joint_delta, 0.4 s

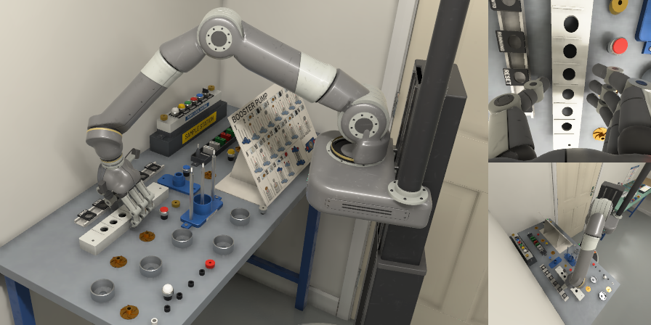R joints -4 59 6 82 -35 57 -155, 663 38 902, -9 -18 -98, -94 33 3, 70, tips 0 -48 176, 30 46 178, 0 45 178, -30 46 178. Torso joints 893. Base. Camera 140 1292 1903, 13 -84 -53, -98 -19 6

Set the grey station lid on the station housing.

R500511500498500488507501t500500500i500500500m500500500r500500500 B500500500
